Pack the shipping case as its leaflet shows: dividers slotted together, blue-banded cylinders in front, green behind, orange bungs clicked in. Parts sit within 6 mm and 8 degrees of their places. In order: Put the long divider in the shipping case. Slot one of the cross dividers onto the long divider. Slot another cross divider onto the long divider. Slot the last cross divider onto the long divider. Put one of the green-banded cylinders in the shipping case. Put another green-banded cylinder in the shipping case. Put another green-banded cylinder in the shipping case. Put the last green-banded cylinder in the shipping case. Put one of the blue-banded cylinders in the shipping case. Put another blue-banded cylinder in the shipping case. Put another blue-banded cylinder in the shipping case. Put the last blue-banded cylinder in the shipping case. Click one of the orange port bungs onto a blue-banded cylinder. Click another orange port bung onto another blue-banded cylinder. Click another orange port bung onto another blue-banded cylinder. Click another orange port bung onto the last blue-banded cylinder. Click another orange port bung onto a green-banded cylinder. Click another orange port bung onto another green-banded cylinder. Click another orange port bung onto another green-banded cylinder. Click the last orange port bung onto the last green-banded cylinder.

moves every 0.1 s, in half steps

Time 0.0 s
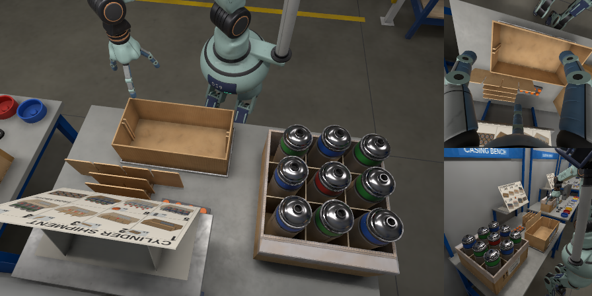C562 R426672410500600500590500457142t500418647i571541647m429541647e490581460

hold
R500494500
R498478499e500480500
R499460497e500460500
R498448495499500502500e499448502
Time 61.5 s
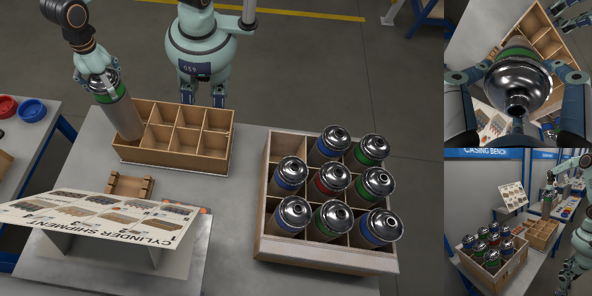C562 R409662389500600500599500512090t500445647i547526647m456524647e452569459

R475492505
R495492502
hold
hold
hold
hold
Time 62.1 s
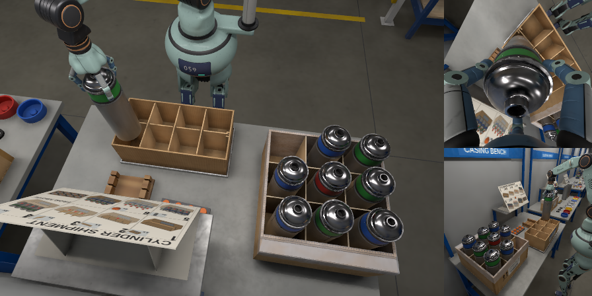C562 R407662390500600500599500511090t500445647i547526647m455524647e451570459

R502490501
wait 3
R503494499
R504498497
R505502496
R505502496
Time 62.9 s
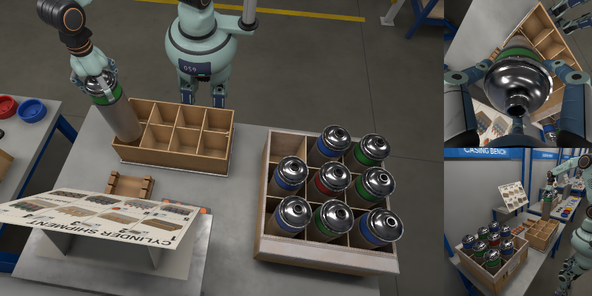C562 R408664389500600500599500511090t500445647i547526647m455524647e451570458

R505500498
R504500500499500502500
R502502501
R502502501
R500502500
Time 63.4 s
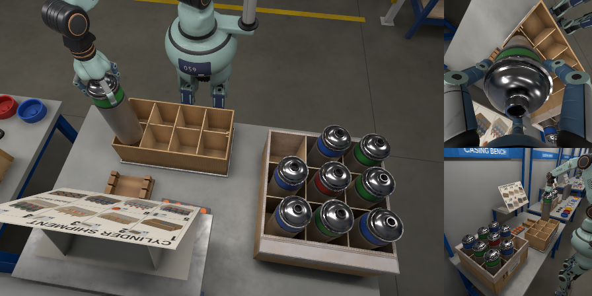C562 R408667388499600499599501511090t500445647i547526647m455524647e451571457

R500502500
R501498503
R501494503
hold
hold
R502514501
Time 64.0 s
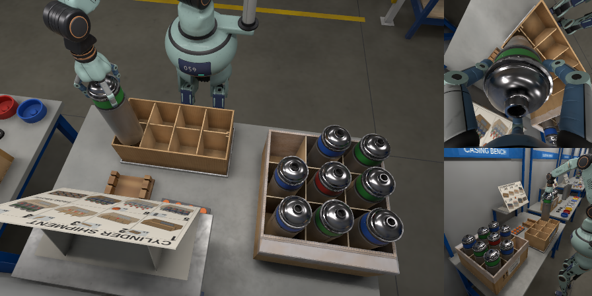C562 R408668388499600499599501511090t500445647i547526647m455524647e450571457

R502542501
R502570501
R500584500
R501592503
R501590503
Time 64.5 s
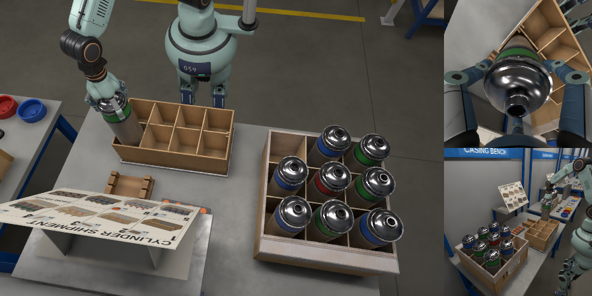C562 R408689388499600500599501511090t500445647i547526647m455524647e446577449

R502572501
R502548501
R501528503
R501518503
R501506503
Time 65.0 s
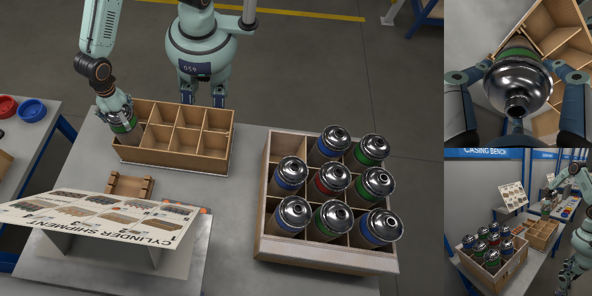C562 R408704388499600499599501511090t500445647i547527647m456525647e443582443

hold
hold
R499510502t500515499i475486496m525487495
R499508502t500505500i491495500m509495500
Rt500499500i501500500m499500500
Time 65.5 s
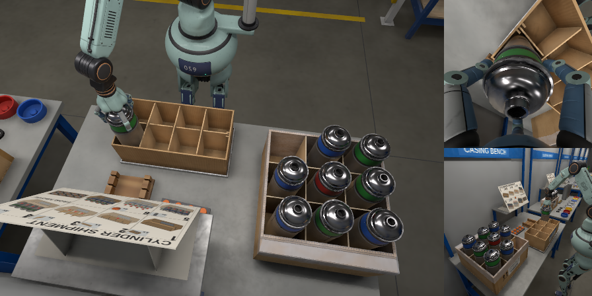C562 R409704388499600499599502511091t500445647i547527647m455525647e443582443

R498506499t500497500i503502500m497502500
R500504500t500495500i504502500m496502500
R500496500t500488500i509505500m488507500
R500480500t500493500m490507500
R500462500i505503500m493505500
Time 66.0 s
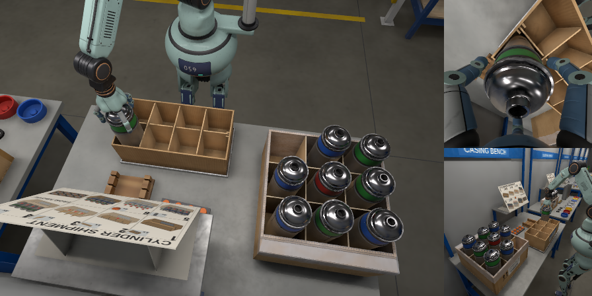C562 R408702388499600499599501511112t500434647i555532647m445531647e443582443

R500440500
R504424502500504500500
R524428506501518498500m501500500
R549440509501534498500
R570460513503550499500
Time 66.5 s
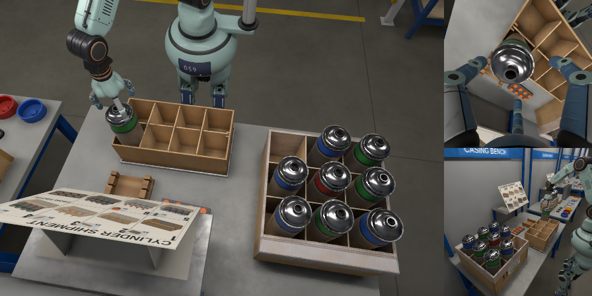C562 R413685389499600499600501498114t500435647i557532647m444532647e449574452

R584476516502562501500
R588486518500564500500
R589486519499564497500
R589486519499566497500
R588486518501564498500
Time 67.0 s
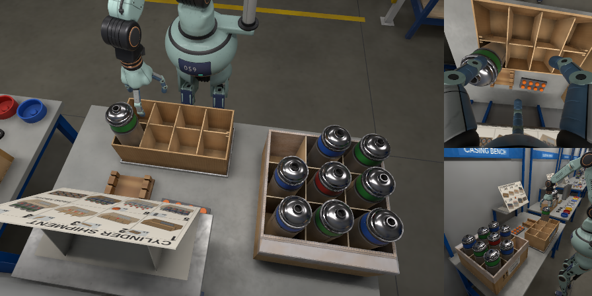C562 R437680394499600500581501442114t500435647i557532647m444532647e461567461

R584486516502560496500
R576488514502556496500
R557490511501544498500
R539494507501528498500
R521498504501514498500
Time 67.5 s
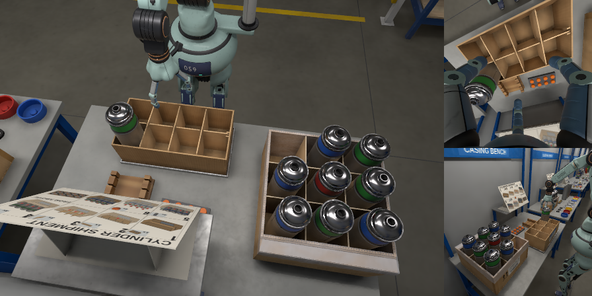C562 R454677398500600500550501413114t500435647i557532647m444532647e467564467

hold
hold
hold
B500501500
B501503500
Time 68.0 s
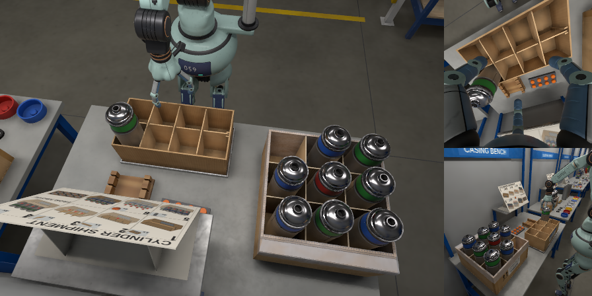C562 R456677398500600501546501411114t500435647i557532647m444532647e467564467

B503506500
B504510500
R501500498 B505513500
B507516500
B508519500
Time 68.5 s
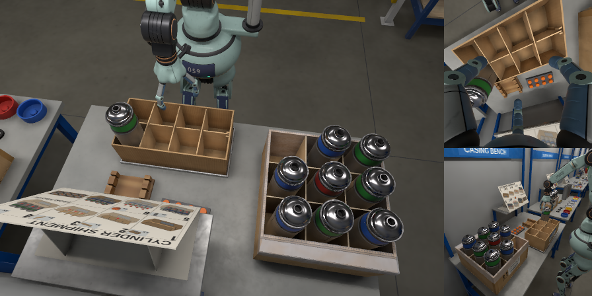C562 R461677395500600501546500411114t500435647i557532647m444532647e473564464

B509521500
B510524500
B511526500
B511529500
B512531500
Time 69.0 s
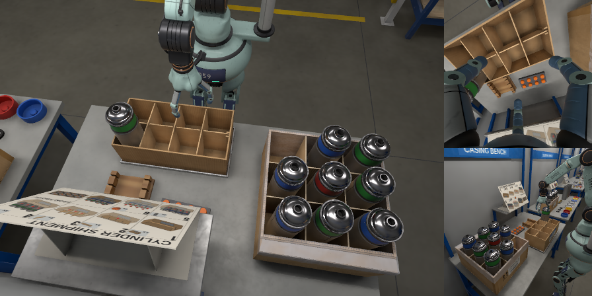C562 R473677387501600501546501411114t500435647i557532647m444532647e485564456

B513532500
B514534500
B515536500
B516537500
B516538501
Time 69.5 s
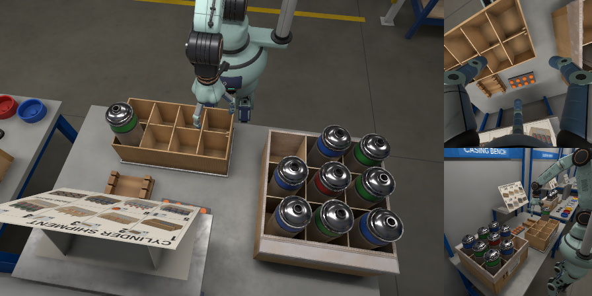C562 R491677377500600501546501411114t500435647i557532647m444532647e503564445

B516539501
B516539500
B516539500
B515538500
B515538500
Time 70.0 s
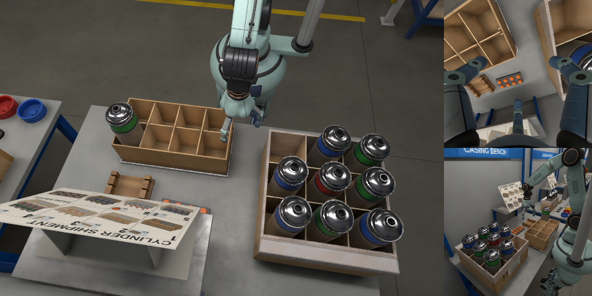C562 R509677366500600501547501412114t500435647i557532647m444532647e522564433

B516538500
B516537500
B515536500
B514535500
B513533500
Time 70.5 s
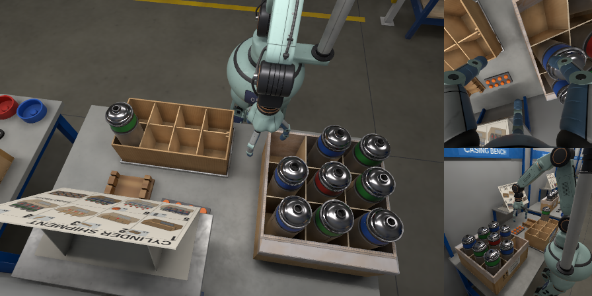C562 R529677353500600501547501411114t500435647i557532647m444532647e541564422

B513531500
B512528500
B511526500
B510524500
B508522500
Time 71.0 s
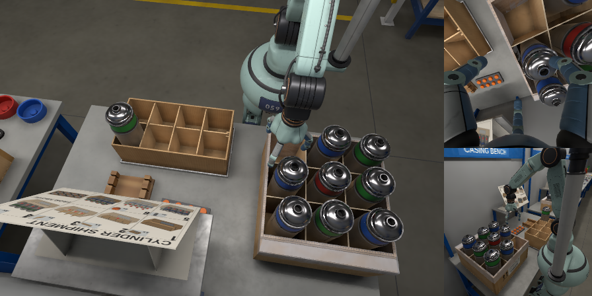C562 R543677345500600501547501411114t500435647i557532647m444532647e555564413

B507518500
B506515501
B505512501
B504510500
B503507499
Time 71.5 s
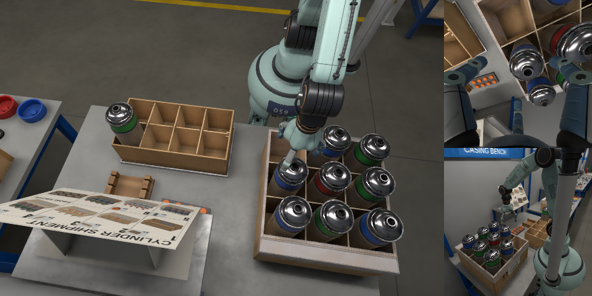C562 R551677340500600501547501412114t500435647i557532647m444532647e562564409

hold
hold
hold
hold
hold
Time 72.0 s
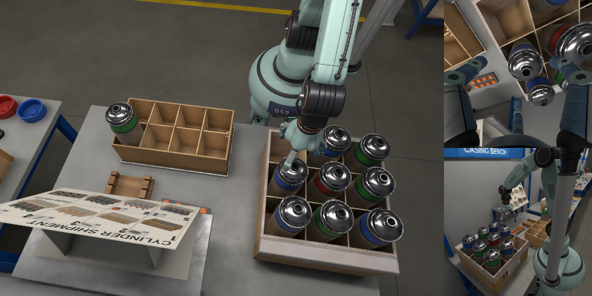C562 R551677340500600501547501412114t500435647i557532647m444532647e563564409

hold
hold
R521500504500502500500
R546500510500506500500
R575502516500510500500
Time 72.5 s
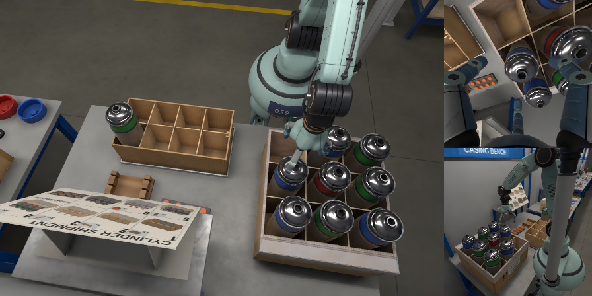C562 R556677341500600501545501411114t500435647i557532647m444532647e564564410

R596504522500512500500
R613504526500514500500
R621504528498516499500
R621504528498516499500
R621504528501514498500
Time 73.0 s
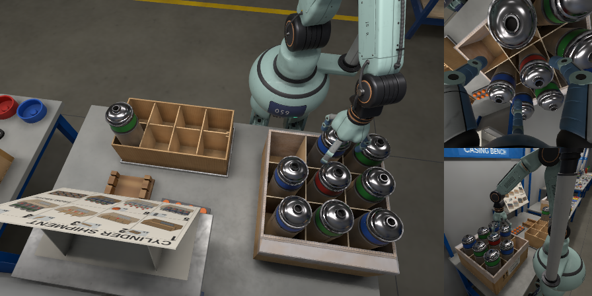C562 R586678348499600500532500405114t500435647i557532647m444532647e571562414

R621506528501514498500
R621506528499516497500
R617504526499516497500
R604504524502514496500
R580504519502510496500
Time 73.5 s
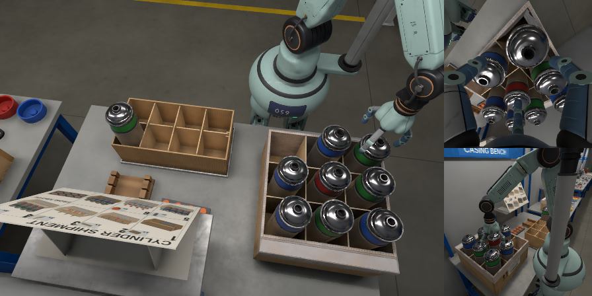C562 R617680355499600500519500402114t500435647i557532647m444532647e580564412

R554502512499506497500
R527500505
R510500503501502498500
hold
hold
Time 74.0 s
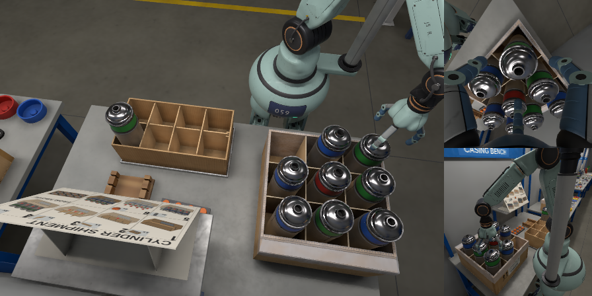C562 R624680357500600500515500401114t500435647i557532647m444532647e583564411

hold
hold
hold
R499518497
R499538497
R499554497
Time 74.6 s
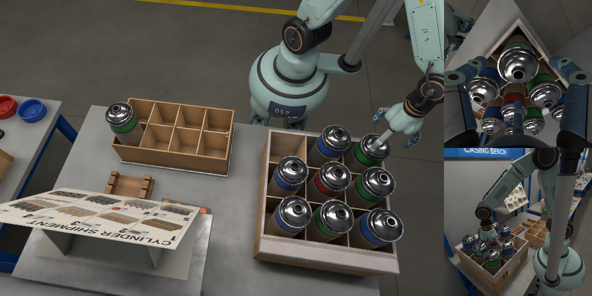C562 R624685356500600500515500401114t500435647i557532647m444532647e584565409

R501562498
R500566500
R501564498
R500552500
R499540502
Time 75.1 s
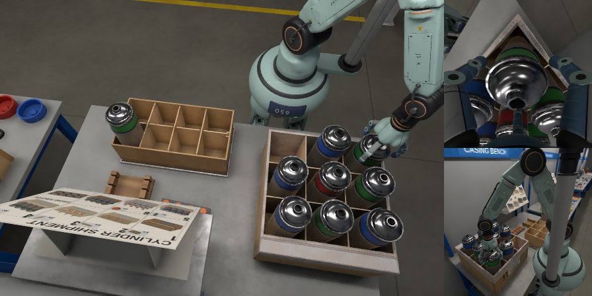C562 R624701356500600500515500401114t500435647i557532647m444532647e591571400

R500522500
hold
hold
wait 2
Rt500506500i495497500m504498500
Rt500512500i490494500m509495500
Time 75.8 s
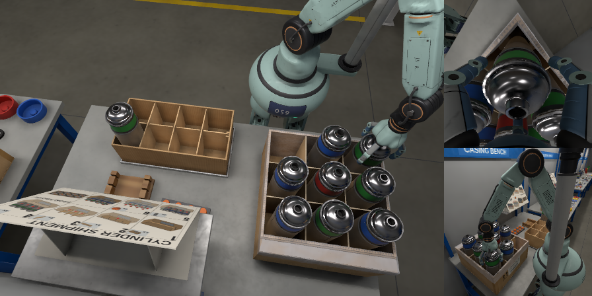C562 R624703356500600500515500401109t500438647i555531647m445532647e592572398

Ri490494500m509495500
Rt500507500i490494500m509494500
Rt500495500i499500500m500500499
Rt500503500i489494499m511493499
Rt500514499i478487497m524486497
